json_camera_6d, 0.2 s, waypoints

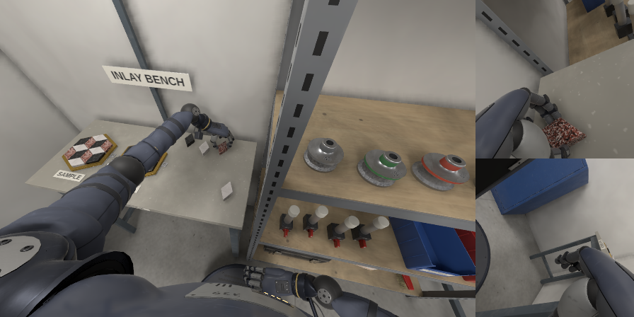R 87 416 605, -27 23 94, -96 2 -28, 96, tips 15 -12 123, 21 106 124, 4 106 125, -13 107 122, -28 104 102. L -71 -58 807, 2 61 79, -98 17 -12, 38, tips 15 -20 124, 23 -72 125, 7 -73 125, -10 -40 63, -21 -39 57. Base. Camera 1441, 0 -62 -79
{"right": {"position": [0.087, 0.416, 0.605], "rotation": [0.088, 0.972, -0.216, -0.960, 0.025, -0.279], "gripper": 0.096, "thumb": [0.015, -0.012, 0.123], "index": [0.021, 0.106, 0.124], "middle": [0.004, 0.106, 0.125], "ring": [-0.013, 0.107, 0.122], "little": [-0.028, 0.104, 0.102]}, "left": {"position": [-0.071, -0.058, 0.807], "rotation": [0.209, 0.770, -0.603, -0.978, 0.174, -0.116], "gripper": 0.038, "thumb": [0.015, -0.020, 0.124], "index": [0.023, -0.072, 0.125], "middle": [0.007, -0.073, 0.125], "ring": [-0.010, -0.040, 0.063], "little": [-0.021, -0.039, 0.057]}, "base": [0.000, 0.000, 0.000]}

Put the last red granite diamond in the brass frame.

{"right": {"position": [0.087, 0.416, 0.605], "rotation": [0.088, 0.972, -0.216, -0.960, 0.025, -0.279], "gripper": 0.096, "thumb": [0.015, -0.012, 0.123], "index": [0.021, 0.106, 0.124], "middle": [0.004, 0.106, 0.125], "ring": [-0.013, 0.107, 0.122], "little": [-0.028, 0.104, 0.102]}, "left": {"position": [-0.071, -0.065, 0.799], "rotation": [0.209, 0.770, -0.602, -0.978, 0.174, -0.116], "gripper": 0.023, "thumb": [0.016, -0.035, 0.121], "index": [0.023, -0.065, 0.124], "middle": [0.006, -0.065, 0.123], "ring": [-0.010, -0.040, 0.060], "little": [-0.020, -0.040, 0.054]}, "base": [0.000, 0.000, 0.000]}
